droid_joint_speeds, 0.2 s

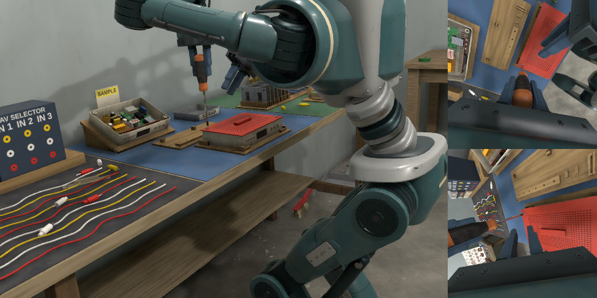R joints 97 46 -97 125 -89 43 -97, 389 -10 148, 16 67 -73, 1 -74 -67, 21. L joints 110 28 -92 102 -71 93 -5, 415 70 209, -1 -1 -100, -98 -18 1, 29. Torso joints 290. Base. Camera -394 969 376, 61 -73 -31, -78 -62 -8

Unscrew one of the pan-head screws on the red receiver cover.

[0.00, 0.00, 0.00, 0.00, 0.01, 0.00, 0.00, 0.81, -0.18, 0.02, 0.22, 0.02, -0.10, 0.15, -2.20, 1.00, -0.002, 0.000, 0.000, 0.00]
